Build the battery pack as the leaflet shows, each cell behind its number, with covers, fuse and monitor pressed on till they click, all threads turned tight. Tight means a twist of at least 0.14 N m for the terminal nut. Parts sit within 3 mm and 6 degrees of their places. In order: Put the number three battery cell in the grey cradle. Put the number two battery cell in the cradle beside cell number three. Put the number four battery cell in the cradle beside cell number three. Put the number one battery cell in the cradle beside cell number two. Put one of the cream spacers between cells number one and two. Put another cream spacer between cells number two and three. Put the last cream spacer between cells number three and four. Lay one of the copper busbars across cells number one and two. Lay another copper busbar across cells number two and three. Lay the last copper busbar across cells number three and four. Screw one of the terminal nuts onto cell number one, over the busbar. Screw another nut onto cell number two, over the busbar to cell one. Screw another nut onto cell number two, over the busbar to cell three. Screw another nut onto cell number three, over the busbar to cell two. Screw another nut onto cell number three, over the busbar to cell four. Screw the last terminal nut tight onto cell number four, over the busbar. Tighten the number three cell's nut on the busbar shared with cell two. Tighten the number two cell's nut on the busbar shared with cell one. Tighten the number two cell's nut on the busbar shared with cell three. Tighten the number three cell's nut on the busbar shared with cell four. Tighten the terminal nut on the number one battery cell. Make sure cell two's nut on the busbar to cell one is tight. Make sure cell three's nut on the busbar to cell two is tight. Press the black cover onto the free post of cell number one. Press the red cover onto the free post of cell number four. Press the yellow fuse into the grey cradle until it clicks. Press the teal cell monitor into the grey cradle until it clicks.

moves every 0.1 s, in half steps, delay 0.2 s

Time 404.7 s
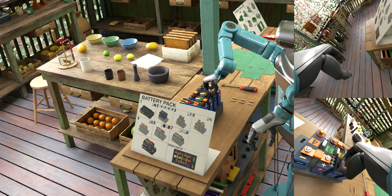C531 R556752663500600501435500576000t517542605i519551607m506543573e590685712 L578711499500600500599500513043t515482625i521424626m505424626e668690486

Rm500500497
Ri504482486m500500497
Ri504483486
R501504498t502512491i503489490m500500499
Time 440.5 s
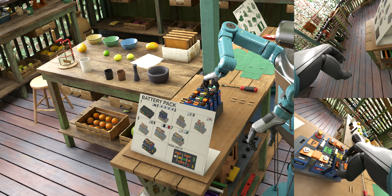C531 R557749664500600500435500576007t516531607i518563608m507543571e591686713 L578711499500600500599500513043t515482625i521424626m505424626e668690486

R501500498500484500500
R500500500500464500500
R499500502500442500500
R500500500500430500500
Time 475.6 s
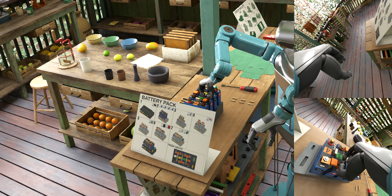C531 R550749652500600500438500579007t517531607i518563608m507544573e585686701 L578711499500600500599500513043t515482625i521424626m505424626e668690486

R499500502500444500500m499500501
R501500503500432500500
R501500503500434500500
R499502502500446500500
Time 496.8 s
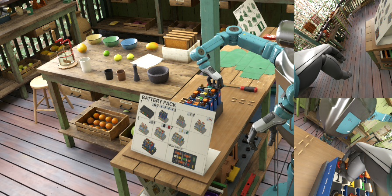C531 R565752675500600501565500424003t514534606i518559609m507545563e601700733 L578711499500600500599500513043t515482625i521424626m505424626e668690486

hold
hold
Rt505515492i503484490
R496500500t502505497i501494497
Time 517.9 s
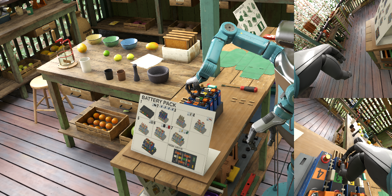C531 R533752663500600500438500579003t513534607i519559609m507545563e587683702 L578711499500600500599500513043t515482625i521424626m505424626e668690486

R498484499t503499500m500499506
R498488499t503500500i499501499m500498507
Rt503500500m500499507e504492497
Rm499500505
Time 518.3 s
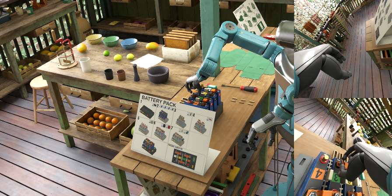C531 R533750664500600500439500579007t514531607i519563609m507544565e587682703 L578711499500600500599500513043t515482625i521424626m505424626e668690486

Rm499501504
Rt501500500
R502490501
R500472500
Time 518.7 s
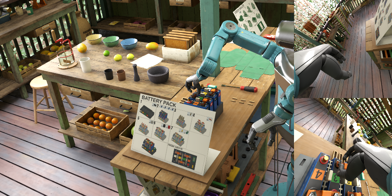C531 R533749663500600500439499579007t517531607i518563608m506543573e588681702 L578711499500600500599500513043t515482625i521424626m505424626e668690486

R500456500
R500452500
R499464502
R500482500
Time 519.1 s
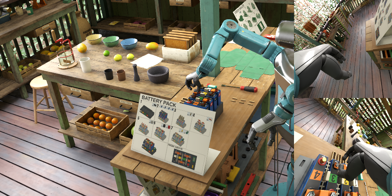C531 R533744663500600500438500579007t518531607i518563608m506544574e589679702 L578711499500600500599500513043t515482625i521424626m505424626e668690486

hold
hold
hold
Rt500499501i499501502m500500501
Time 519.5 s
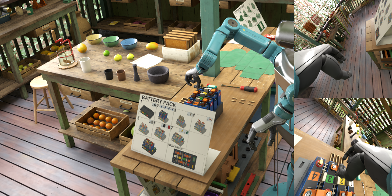C531 R533739664500600500439500579007t518531607i518563608m506544574e590677703 L578711499500600500599500513043t515482625i521424626m505424626e668690486

Rt501493509i499509511m500501512
Rt501480516i497525517m499510532
Rt501466515i500535513m498538546
Rt499468508i501529504m498559536
Rt498477501i505516499m499551517
Rt497489499i503506499m500525504
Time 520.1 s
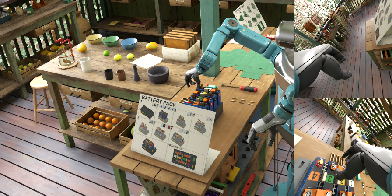C531 R533739664500600500439499579046t519511622i516589625m505554608e590677703 L578711499500600500599500513043t515482625i521424626m505424626e668690486

Ri503502500m501510500
hold
R496490507t499506501i501495501m500495499
R493472519t499511501i501490501m500489499
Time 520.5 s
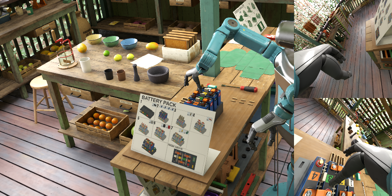C531 R533739664500600500439499579096t516488623i520606624m504604626e590677703 L578711499500600500599500513043t515482625i521424626m505424626e668690486

R482464545500502500500t500513501i500489501m500489500e518488522
R469472576t500512500i500492499m500488500e521498539
R464490605500502500500t500511500i500492499m500488500e522512555
R466506622500504500500t500512500i500491500m500488500
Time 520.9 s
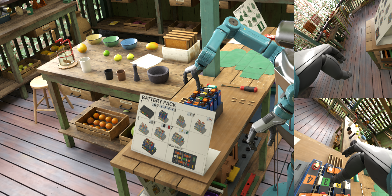C531 R532735668500600501439499579082t515499625i521594626m504596625e592676705 L578711499500600500599500513043t515482625i521424626m505424626e668690486

R481522624t500512500i500489500m500488500e525542575
R498538622500504500500t500509500i500489500m500495500
R516550617t500502500i500496500m500495500e540558582
R533560610500504500500t500502500i500496500e550564583
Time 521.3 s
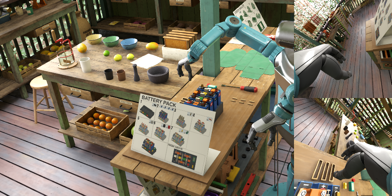C531 R525735691500600500441500580054t515513625i521583626m504581625e596681718 L578711499500600500599500513043t515482625i521424626m505424626e668690486

R547568599t500504499i500496499m500497499e556566577
R557574588t500501500i500498500m500499500e565570572
R566578579500502500500e573566565
R574582572500504500500t500499500e577564556
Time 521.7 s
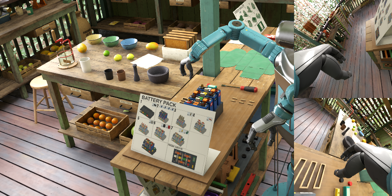C531 R531747714500600500442500582043t515518624i521576625m504576625e606693735 L578711499500600500599500513043t515482625i521424626m505424626e668690486

R572584562e576558544
R565582554e571552533
R549574540
R530562524500502500500
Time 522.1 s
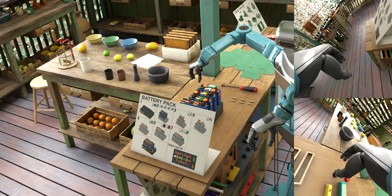C531 R545764729500600500444500583043t515518624i521576626m504576625e622707747 L578711499500600500599500513043t515482625i521424626m505424626e668690486

R515544510
hold
R500504500
hold
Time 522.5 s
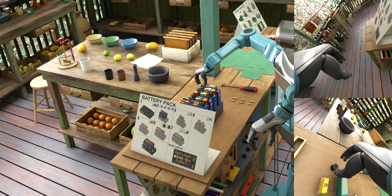C531 R553777735500600500444500583043t515518624i521576626m504576625e629713750 L578711499500600500599500513043t515482625i521424626m505424626e668690486

hold
R498514499
R497528501
R497536501
R497534501
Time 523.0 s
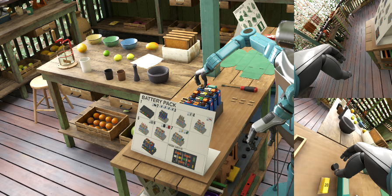C531 R553778735500600500444500583043t515518624i521576626m504576625e629713750 L578711499500600500599500513043t515482625i521424626m505424626e668690486

R500532500
R500528500
R500516500
hold
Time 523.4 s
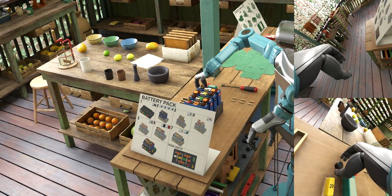C531 R552785735500600500445500583043t515518624i521576626m504576625e627713749 L578711499500600500599500513043t515482625i521424626m505424626e668690486

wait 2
R500500500
Rt500505500i500494500m500495500
hold
Ri500494500m500495500
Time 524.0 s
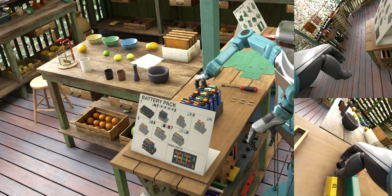C531 R552787735500600500445500583043t515518624i521576626m504576625e626713749 L578711499500600500599500513043t515482625i521424626m505424626e668690486

Rt500504500i500494500m500495500
Ri500494500m500495500
Rt500503500i500494500m500495500
Rt500504500i500494500m500495500
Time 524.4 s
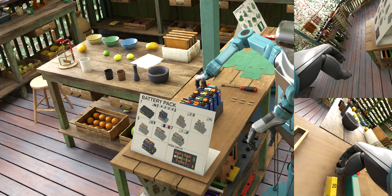C531 R552787735500600500445500583030t515524624i521567626m504569625e626713749 L578711499500600500599500513043t515482625i521424626m505424626e668690486

Rt500504500i500494500m500495500
Rt500504500i500493500m500495500
Rt500499500i500493499m500495500
Rt500503499i500497498m500499499
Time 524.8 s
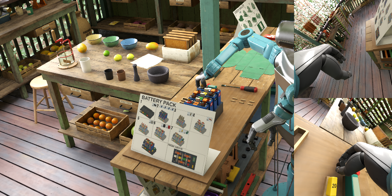C531 R552787735500600500444500583019t516527624i521560626m504563626e626713749 L578711499500600500599500513043t515482625i521424626m505424626e668690486

Rt500511497i500495497m500499498
Rt501518495i500493497m500498498
Ri499491497m500496498
Rm500494498
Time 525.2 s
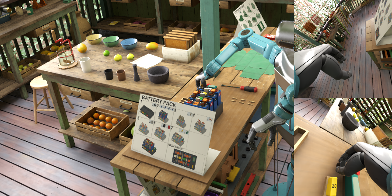C531 R552787735500600500444500583016t515528624i521557625m504562625e626713749 L578711499500600500599500513043t515482625i521424626m505424626e668690486

hold
hold
R499478497501498498500i500491497
R499456493501496498500
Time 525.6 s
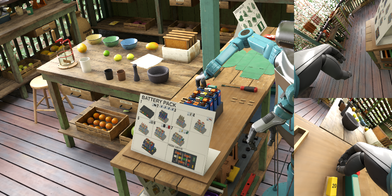C531 R552787735500600500444500583015t515530624i521557625m504562625e626713749 L578711499500600500599500513043t515482625i521424626m505424626e668690486

R496432471498486499500
R492420449495474497500
R488412425493460492500
R487412409492452489500
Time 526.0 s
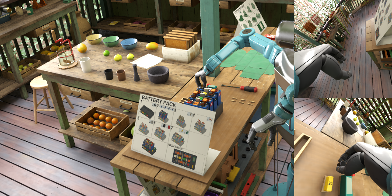C531 R552777731501600499439501579015t515530624i522557625m504562625e628713749 L578711499500600500599500513043t515482625i521424626m505424626e668690486

R486412402492448489500
R486412402492448489500
R484412401493448488500
R484414401493448488500
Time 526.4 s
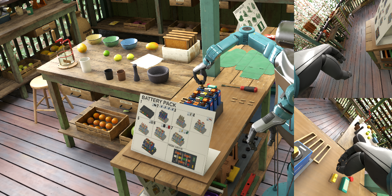C531 R549759713509600496416510554015t515530624i522557625m504562625e625708748 L578711499500600500599500513043t515482625i521424626m505424626e668690486

R485422403495450487500
R488434411497454487500
R490468430497466492500
R493500456498478495500t502514497
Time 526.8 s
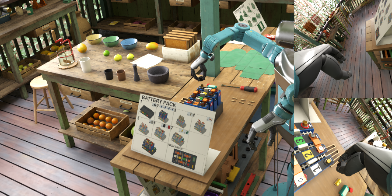C531 R547742693519598498404519520015t515530624i522557625m504562625e614700742 L578711499500600500599500513043t515482625i521424626m505424626e668690486

R496512480499490497500
R499506493498496499500
hold
hold
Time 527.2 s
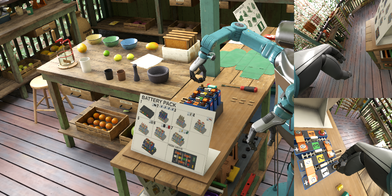C531 R546741684523597500403523506015t515530624i522557625m504562625e608696737 L578711499500600500599500513043t515482625i521424626m505424626e668690486

hold
R499512502498502504500
R500524500497502505500
R502524501
R500516500
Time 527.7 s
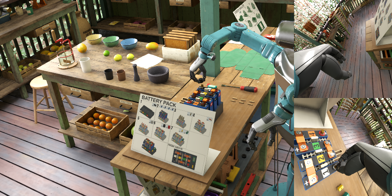C531 R546741684522598499403522506015t515530624i522557625m504562625e609697738 L578711499500600500599500513043t515482625i521424626m505424626e668690486

R503510499
R504506500
R506502501
R504502500501500503500
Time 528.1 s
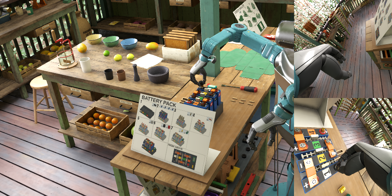C531 R546745684521598498402521506015t515530624i522557625m504562625e609699738 L578711499500600500599500513043t515482625i521424626m505424626e668690486

R504500500502500510500
R504502500501500516500
R506500501502500519500
R506502501501500521500
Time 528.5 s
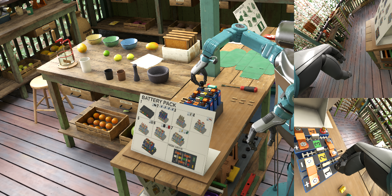C531 R547746684518598498402518507014t516530624i522557625m504562625e610700739 L578711499500600500599500513043t515482625i521424626m505424626e668690486

R504504500501500521500
R504508500501500521500
hold
hold
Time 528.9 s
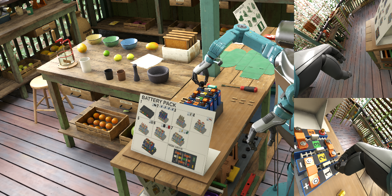C531 R547746684503600499400503507014t516530624i522557625m504562625e614702742 L578711499500600500599500513043t515482625i521424626m505424626e668690486

hold
R500506500t503521492i498486494m501492496
R500512500t503523491i498485494m501491496
R500516500t503525490i499483493m501489496
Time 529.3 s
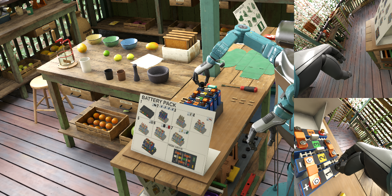C531 R547747684498600500400498507014t516530624i522557625m504562625e616703743 L578711499500600500599500513043t515482625i521424626m505424626e668690486

R499516502
R499518502500500500500t502525491
R499522502m500490496
R499522502
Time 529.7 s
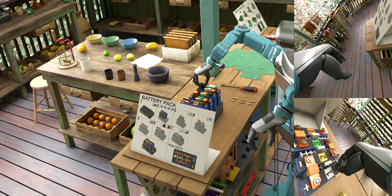C531 R547749684497600500400498507013t517531624i523556625m505561625e616704743 L578711499500600500599500513043t515482625i521424626m505424626e668690486

R501518503i497488495m500489496
R501504503
R500492504
R500488504
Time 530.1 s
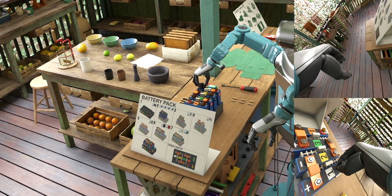C531 R547750684497600499400497506010t517531624i522552624m504561625e615704743 L578711499500600500599500513043t515482625i521424626m505424626e668690486

R500486504
hold
Rt500523491m501487494
hold
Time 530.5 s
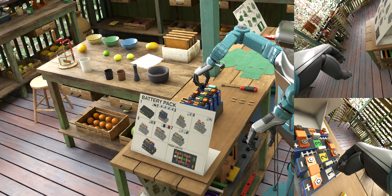C531 R547749684498600500400498506011t517532624i521554625m503562626e615704743 L578711499500600500599500513043t515482625i521424626m505424626e668690486

hold
Rt500512496i499494497m501493497
Rt501500500i501500500m501500500
Rt500499500i500501500m500501500
Rt500499500i500501500m500501500
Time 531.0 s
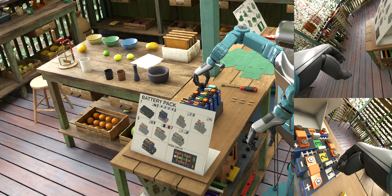C531 R548749684498600500400498506012t517532624i521554625m503562626e615704743 L578711499500600500599500513043t515482625i521424626m505424626e668690486

Rt499499500i499501500m500502500
Rt499498499i499502499m500502499
R498496504t498492499i500513499m500508499
Rt497490500i499516499m500507499
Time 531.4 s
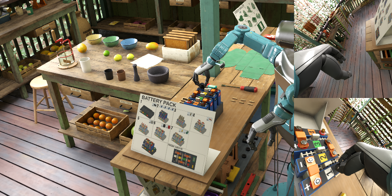C531 R547748684498600499400498506017t518529624i522557626m503564626e615703743 L578711499500600500599500513043t515482625i521424626m505424626e668690486

Ri500513500
Rt499499501i500504501m501501500
Ri500499501
Rt500503500
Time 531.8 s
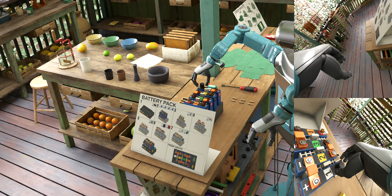C531 R547747684498600500400498507038t515520624i521573625m503571625e616703743 L578711499500600500599500513043t515482625i521424626m505424626e668690486

R500488500e503488499
R500468500
R505458513
R512464539500498500500
